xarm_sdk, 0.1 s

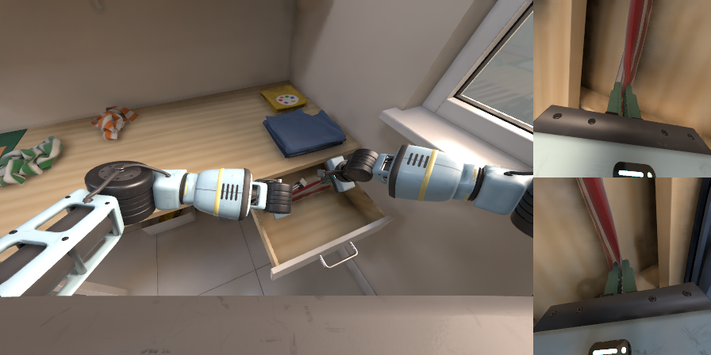R 610 -226 760, 44 18 -88, 82 33 47, 4. L 520 -31 758, 50 -2 -87, -83 -32 -46, 5. Base. Head 0 52. Camera 189 0 1305, 62 0 -78, 0 -100 0
right.set_servo_cartesian([610.3, -225.8, 759.6, 151.8, -0.1, 112.0])
right.set_gripper_position(29)
left.set_servo_cartesian([519.8, -30.9, 757.9, -151.9, -10.2, -74.0])
left.set_gripper_position(39)
base.move(0.0, 0.0, 0.0)
head.move(0.0, 51.5)

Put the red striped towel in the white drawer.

right.set_servo_cartesian([599.4, -230.1, 750.0, 152.0, -0.2, 112.0])
right.set_gripper_position(47)
left.set_servo_cartesian([507.6, -36.0, 748.2, -152.3, -10.3, -74.0])
left.set_gripper_position(50)
base.move(0.0, 0.1, 0.0)
